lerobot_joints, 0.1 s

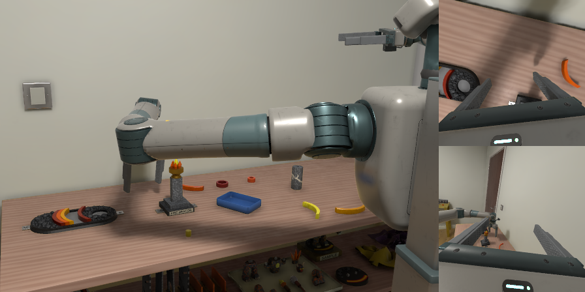R joints 84 40 -42 116 -81 45 1, 557 -8 543, 26 96 -7, 96 -26 8, 128. L joints 64 75 -60 85 -103 88 46, 572 653 62, 11 9 -99, 62 -79 0, 118. Torso joints 635. Base. Camera -807 608 552, 96 -15 -25, -15 -99 2
{"right_j1.pos": 83.6, "right_j2.pos": 39.9, "right_j3.pos": -42.2, "right_j4.pos": 116.1, "right_j5.pos": -80.7, "right_j6.pos": 45.3, "right_j7.pos": 1.5, "right_grip.pos": 100, "left_j1.pos": 64.0, "left_j2.pos": 74.7, "left_j3.pos": -60.3, "left_j4.pos": 85.0, "left_j5.pos": -103.0, "left_j6.pos": 88.3, "left_j7.pos": 46.3, "left_grip.pos": 92, "t1.pos": 634.6, "forward.pos": 0.0, "left.pos": 0.0, "turn_left.pos": 0.0}

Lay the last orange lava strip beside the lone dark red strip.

{"right_j1.pos": 83.6, "right_j2.pos": 39.9, "right_j3.pos": -42.1, "right_j4.pos": 116.1, "right_j5.pos": -80.6, "right_j6.pos": 45.3, "right_j7.pos": 1.5, "right_grip.pos": 100, "left_j1.pos": 67.0, "left_j2.pos": 68.1, "left_j3.pos": -60.7, "left_j4.pos": 79.9, "left_j5.pos": -100.6, "left_j6.pos": 94.3, "left_j7.pos": 30.7, "left_grip.pos": 92, "t1.pos": 634.5, "forward.pos": 0.0, "left.pos": 0.0, "turn_left.pos": 0.0}
